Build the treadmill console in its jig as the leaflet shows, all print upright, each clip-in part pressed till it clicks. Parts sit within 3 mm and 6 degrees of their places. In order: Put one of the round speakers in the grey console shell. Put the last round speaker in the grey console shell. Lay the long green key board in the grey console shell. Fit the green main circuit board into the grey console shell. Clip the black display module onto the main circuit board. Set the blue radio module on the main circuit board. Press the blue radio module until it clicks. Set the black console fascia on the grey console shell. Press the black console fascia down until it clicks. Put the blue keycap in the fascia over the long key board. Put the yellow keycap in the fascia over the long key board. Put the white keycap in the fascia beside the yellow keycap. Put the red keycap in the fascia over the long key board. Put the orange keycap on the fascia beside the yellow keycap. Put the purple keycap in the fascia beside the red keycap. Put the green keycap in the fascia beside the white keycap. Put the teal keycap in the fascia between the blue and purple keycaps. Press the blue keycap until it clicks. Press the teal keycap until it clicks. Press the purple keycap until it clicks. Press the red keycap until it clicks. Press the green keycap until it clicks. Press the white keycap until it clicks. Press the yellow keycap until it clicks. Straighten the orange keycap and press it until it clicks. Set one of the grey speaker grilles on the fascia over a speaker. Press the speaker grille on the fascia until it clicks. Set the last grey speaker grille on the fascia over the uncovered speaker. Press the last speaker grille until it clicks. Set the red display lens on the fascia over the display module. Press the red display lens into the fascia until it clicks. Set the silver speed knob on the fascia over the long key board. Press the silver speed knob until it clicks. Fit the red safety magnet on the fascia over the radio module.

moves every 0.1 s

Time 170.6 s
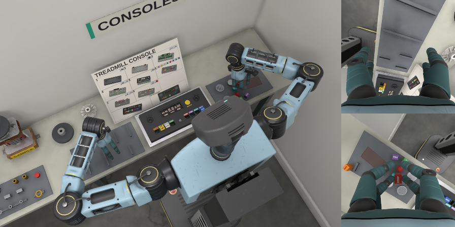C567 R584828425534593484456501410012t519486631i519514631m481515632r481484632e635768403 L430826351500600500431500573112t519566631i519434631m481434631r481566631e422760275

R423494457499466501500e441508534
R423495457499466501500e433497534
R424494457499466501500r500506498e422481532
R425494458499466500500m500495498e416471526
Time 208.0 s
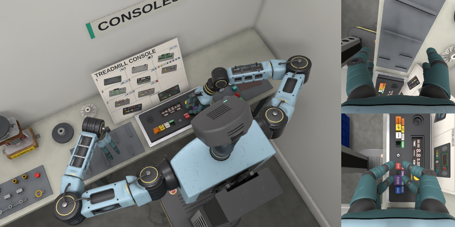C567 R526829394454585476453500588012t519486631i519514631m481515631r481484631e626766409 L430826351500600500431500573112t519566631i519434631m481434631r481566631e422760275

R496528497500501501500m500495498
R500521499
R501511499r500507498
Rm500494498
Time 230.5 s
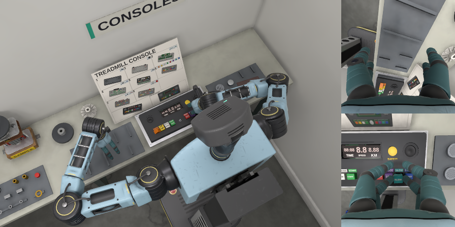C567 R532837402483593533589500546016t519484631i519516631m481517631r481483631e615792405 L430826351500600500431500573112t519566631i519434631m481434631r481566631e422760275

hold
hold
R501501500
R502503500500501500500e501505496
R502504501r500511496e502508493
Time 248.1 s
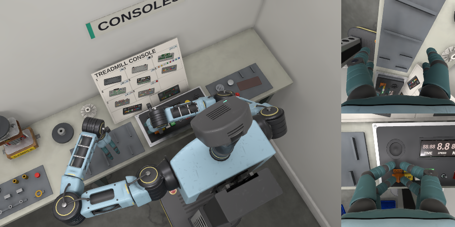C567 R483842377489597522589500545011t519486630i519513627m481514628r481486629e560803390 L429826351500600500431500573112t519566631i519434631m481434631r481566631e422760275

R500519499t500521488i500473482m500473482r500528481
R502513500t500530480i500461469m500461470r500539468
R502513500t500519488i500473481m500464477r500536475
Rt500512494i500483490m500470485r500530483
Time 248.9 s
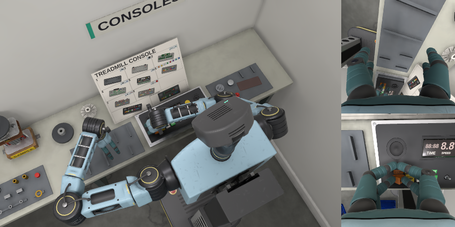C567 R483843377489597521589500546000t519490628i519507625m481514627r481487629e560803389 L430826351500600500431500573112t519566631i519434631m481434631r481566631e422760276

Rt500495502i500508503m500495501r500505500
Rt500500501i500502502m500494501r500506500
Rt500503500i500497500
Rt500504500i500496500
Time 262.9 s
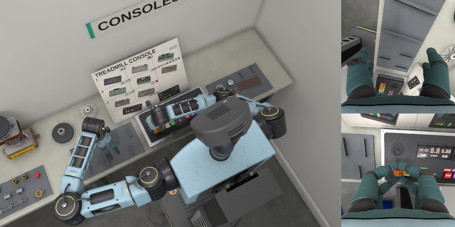C567 R483831377485596523584500554000t519493629i519506629m481508628r481494628e559800393 L430826351500600500431500573112t519566631i519434631m481434631r481566631e422760275

R504490497510471507500t500501502i500501503m500502503r500499503
R504492496511465510500t500502502i500500502m500501503
R505492496510462513500t500492501i500510502m500508502r500490502e533492524
R505494497509464513500t500485500i500514500m500512501r500485501
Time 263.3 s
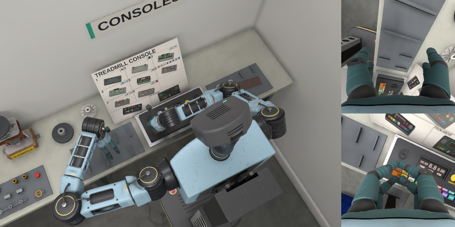C567 R484827376464590526557499582000t519493632i519509631m481510631r481492631e567798399 L429826351500600500431500573112t519566631i519434631m481434631r481566631e422760275

R505495498506467512500
R504496499505468513500m500508500
R504497498503466514500
R505497498502462516500e549489516
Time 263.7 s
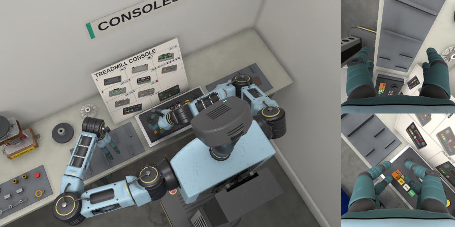C567 R484826376445582515525499597026t519479631i519521631m481521631r481479631e581796406 L429826351500600500431500573112t519566631i519434631m481434631r481566631e422760275

R505498498500460517500e549485515
R504499499499463516500e542483513
R503500500497468515500
R502502500496473512500
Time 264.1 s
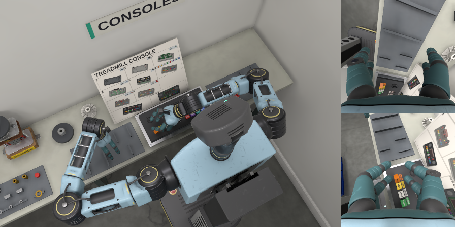C567 R485825374430570487480498598027t519478631i519522631m481522631r481478631e595790410 L430826351500600500431500573112t519566631i519434631m481434631r481566631e422760275

R502506501496477510500
R501516501497484507500
R501525501498491504500
R501527500
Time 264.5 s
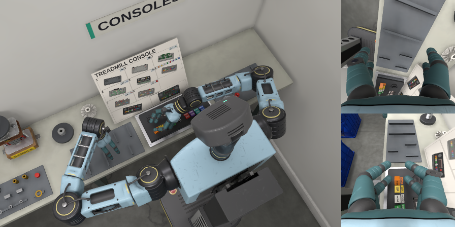C567 R485829374429561466455498589028t519478631i519522631m481522631r481478631e599789411 L429826351500600500431500573112t519566631i519434631m481434631r481566631e422760275

R502522499
R502513499
hold
hold
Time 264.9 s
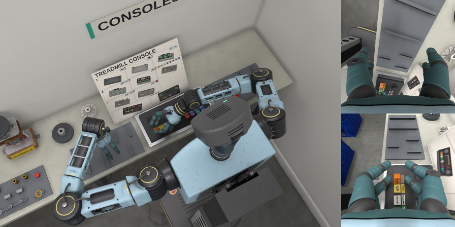C567 R485835374429561465455499589028t519478631i519522631m481522631r481478631e599791409 L430826351500600500431500573112t519566631i519434631m481434631r481566631e422760275

hold
R501500499
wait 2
R500506499499499501500
R500512498498499501500
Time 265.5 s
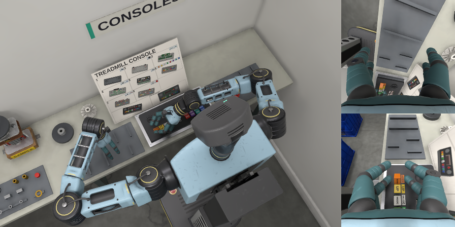C567 R485836374429561464454499589028t519478631i519522631m481522631r481478631e599791409 L430826351500600500431500573112t519566631i519434631m481434631r481566631e422760275

R500516498
R500515498
R501510499
hold
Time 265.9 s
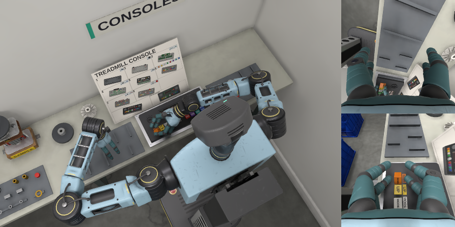C567 R485841373429560463454500589028t519478631i519522631m481522631r481478631e598793408 L430826351500600500431500573112t519566631i519434631m481434631r481566631e422760275

hold
hold
Rt500505500i500495500m500495500r500506500
hold
Rt500505500m500495500r500506500
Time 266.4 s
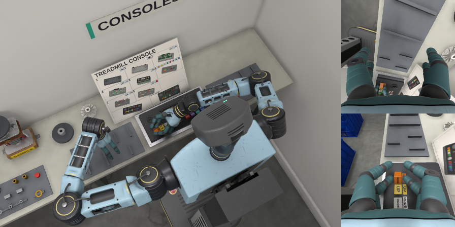C567 R485841373429560463454500589020t519482631i519518631m481518631r481482632e598793408 L430826351500600500431500573112t519566631i519434631m481434631r481566631e422760275

Rt500504500i500496500m500495500r500505500
Rt500504499i500495499m500494498r500507498
Rt500511496i500484494m500483494r500517493
R500496500501500499500t500516492i500476488m500475487r500526486
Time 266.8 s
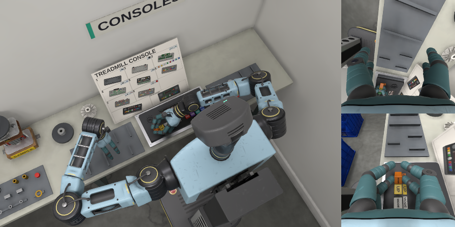C567 R485841373429560463454500589003t519490629i519509629m481515631r481486631e598793408 L430826351500600500431500573112t519566631i519434631m481434631r481566631e422760275

R500491499502500496500t500498501i500501501m500499500r500501500e493492505
R499488498504500492500t500493503m500499500
R498490497507500487500
R496494497509500483500m500498500
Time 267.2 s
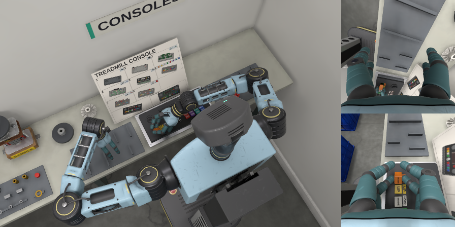C567 R484838373436569467454500589010t519486631i519512630m481516631r481484632e594791410 L430826351500600500431500573112t519566631i519434631m481434631r481566631e422760275

R496497498510500481500i500503501m500497500
R496498498510500481500r500503499
R496498497510500481500
R496499497511500481500m500496499
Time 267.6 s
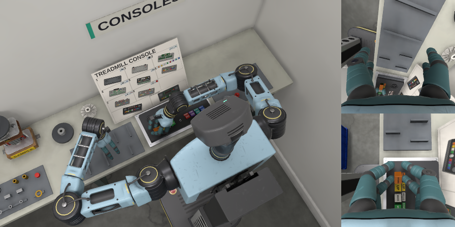C567 R483838372454585476454500589012t519486631i519514631m481516632r481484632e582786411 L429826351500600500431500573112t519566631i519434631m481434631r481566631e422760275

R496499497511500481500r500504499
R496499497510501481500e456482493
R496499496510501481500m500496498r500504498
R496500497510500482500m500495498r500505498
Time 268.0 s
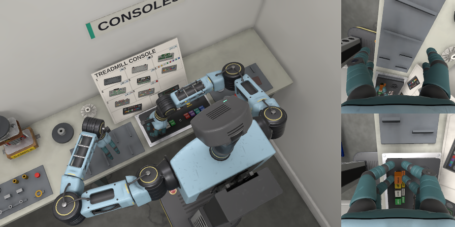C567 R482839371475596487454500589012t519486631i519514631m481515632r481484632e567780410 L429826351500600500431500573112t519566631i519434631m481434631r481566631e422760275

R496499497508500485500
R498499498506500489500
Rm500495498r500505498
Rr500506498
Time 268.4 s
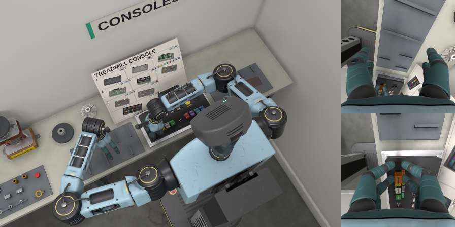C567 R481839371488599493454500589012t519486631i519514631m481515631r481485631e558777406 L429826351500600500431500573112t519566631i519434631m481434631r481566631e422760275

Rm500494498
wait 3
Rr500507498
Rm500493498
hold
Rr500507498
hold
Rr500508498
hold
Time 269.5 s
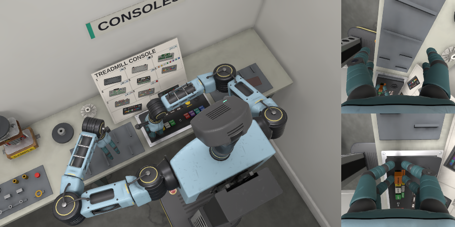C567 R481839371487599493454500589012t519486631i519514631m481515631r481485631e558777406 L429826351500600500431500573112t519566631i519434631m481434631r481566631e422760275

R502500500m500492497
Rr500508497
hold
hold
R502504499500499500500
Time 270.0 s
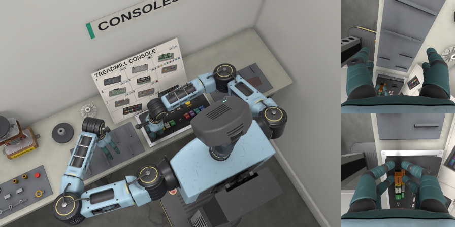C567 R481839371487599493454500589012t519486631i519514631m481515631r481485632e558777406 L430826351500600500431500573112t519566631i519434631m481434631r481566631e422760275

R502507499m500491497
R502510499r500509497
R502510500
R502510500
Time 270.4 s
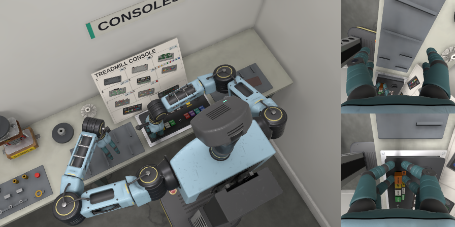C567 R481842371488599493453500589012t519486631i519514631m481515631r481485632e558779405 L430826351500600500431500573112t519566631i519434631m481434631r481566631e422760275

R502509500r500509496
R501506499
Rm500490496
hold
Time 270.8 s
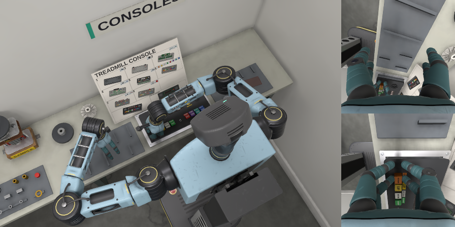C567 R481844371488599493453500588012t519486631i519514631m481515631r481485631e558780405 L429826351500600500431500573112t519566631i519434631m481434631r481566631e422760275

hold
hold
Rr500510496
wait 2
Rt500492500i500509500m500499497r500501497
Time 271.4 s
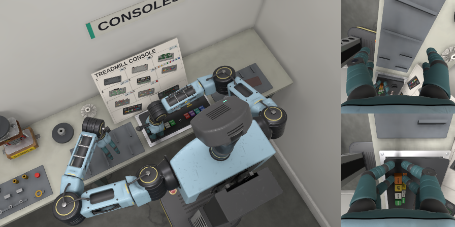C567 R481844371488599493453500588012t519486631i519514631m481515631r481485631e558780405 L430826351500600500431500573112t519566631i519434631m481434631r481566631e422760275

Rm500501497r500499497
Rt500493500m500502498r500498498
Rm500502499r500497499
Ri500501500m500503500r500497500
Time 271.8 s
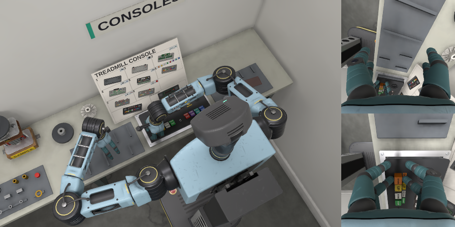C567 R481844371488599493453500589029t519478631i519523631m481517629r481483629e558780405 L430826351500600500431500573112t519566631i519434631m481434631r481566631e422760275

Rm500505502r500495502
Rm500505502
hold
R501497500r500498501
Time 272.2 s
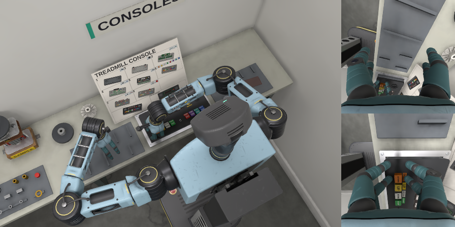C567 R481844371488599493453500589029t519478631i519523631m481522631r481478631e558780405 L430826351500600500431500573112t519566631i519434631m481434631r481566631e422760275

R501494500
R501487500
R502480500
R502479500499500502500t500505500i500495500m500496500r500505500
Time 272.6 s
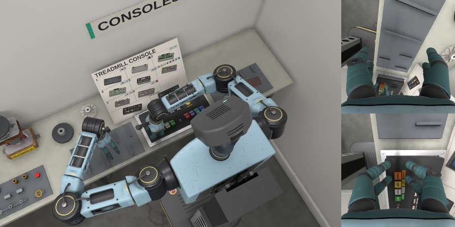C567 R481840371487599493454500589029t519478631i519523631m481522631r481478631e558778406 L429826351500600500431500573112t519566631i519434631m481434631r481566631e422760275

R502485500498500504500
R502493500497500506500t500505500i500495500m500496500
R502497500496500507500t500505500i500495500m500496500r500505500e513501507
R502499500496500508500t500505500i500495500m500496500r500505500
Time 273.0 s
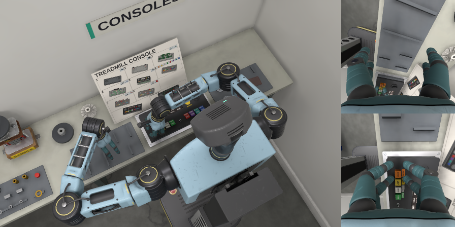C567 R481837371480598490454500589017t519484631i519517631m481518631r481484631e561778408 L430826351500600500431500573112t519566631i519434631m481434631r481566631e422760275

R502499501496500507500t500505500i500495500m500496500
R502499500496500507500t500505500i500495500m500496500r500505500
R502500500496501507500t500505500i500495500m500496500r500505500
R502502500497501507500t500505500i500495500m500496500
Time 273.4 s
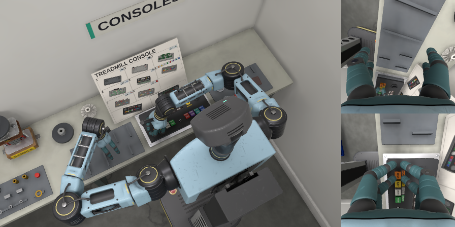C567 R481837371472595485454500589005t519490631i519511631m481513631r481489631e566779410 L430826351500600500431500573112t519566631i519434631m481434631r481566631e422760275

R502505500497501507500t500505500i500495500m500496500r500505500
R502511500497500505500t500505500i500495500m500496500r500505500
R502518500498500503500i500495500m500496500
R502521500m500498500r500504500
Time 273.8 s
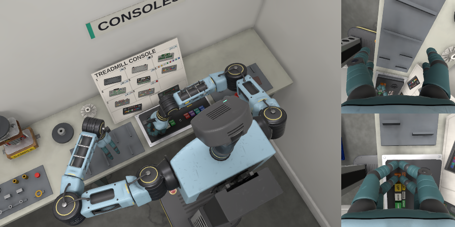C567 R482841371467593483454500589000t519494632i519508632m481509631r481494631e570782410 L430826351500600500431500573112t519566631i519434631m481434631r481566631e422760275

R501520500t500504498i500494497m500495498r500505498
R501518501t500505498i500494497
Ri500494497
hold
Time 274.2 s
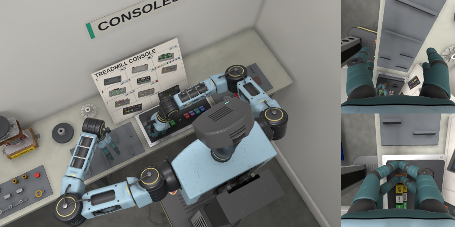C567 R482842371467593483455500589000t519495631i519507631m481511631r481496628e570784409 L430826350500600500431500573112t519566631i519434631m481434631r481566631e422760276

hold
R501515503
hold
R501509503t500503498
R501498503
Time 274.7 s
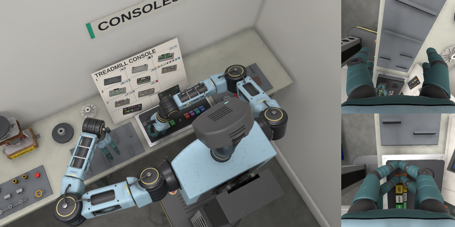C567 R482842371467593484455500589000t519495631i519507631m481511630r481496628e570784409 L430826350500600500431500573112t519566631i519434631m481434631r481566631e422760276

R501487503i500495497
R501476502e503488506
R502473500e500486505
Ri500495498
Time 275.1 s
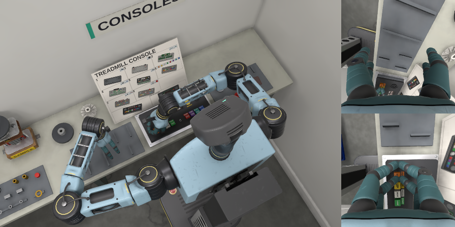C567 R482836372467593483455500589000t519495631i519507631m481509630r481495630e570781411 L429826351500600500431500573112t519566631i519434631m481434631r481566631e422760275

R501492498t500503499
Ri500496498
Rt500502499
hold
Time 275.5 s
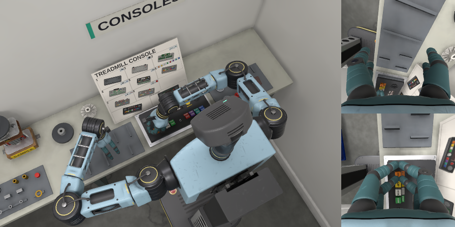C567 R481834372467593483454500589000t519495631i519508631m481508630r481495630e570780411 L429826351500600500431500573112t519566631i519434631m481434631r481566631e422760275

Rt500499500i500499499m500499500r500500501
R502500499t500484505i500514505m500513505r500485505
Rt500460506i500535506m500529506r500466507
Rt500445501i500545504m500545504r500446502
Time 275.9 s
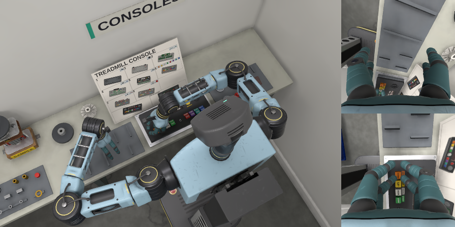C567 R482834371467593483454500589022t519480636i519518634m481518634r481484634e570780411 L430826351500600500431500573112t519566631i519434631m481434631r481566631e422760275

Rt500458497i500540499m500546497r500457499
Rt500475494i500534494m500535494r500466494
Rt500488496r500482495
Rm500510497
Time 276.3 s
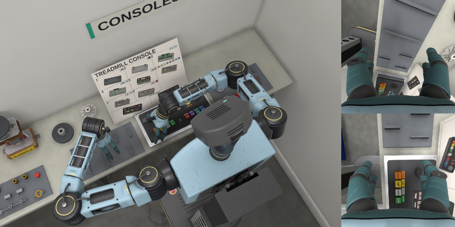C567 R482834371467593483454500589109t519437632i519561633m481562632r481439633e570780411 L430826351500600500431500573112t519566631i519434631m481434631r481566631e422760275

Rt500497499
R505496503
R511489507
R524488518t500512500i500488500m500488500r500511499
